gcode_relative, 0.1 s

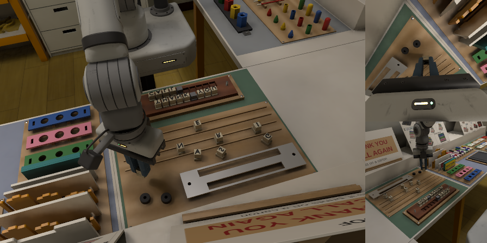R 594 -42 858, 0 0 -100, -64 -76 0, 14. Camera 922 -12 1349, -64 13 -75, 27 96 -6

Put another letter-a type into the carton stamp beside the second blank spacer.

G91 G1 X-10.6 Y8.1 Z4.8 A0.1 B0.4 C6.5 S0.0
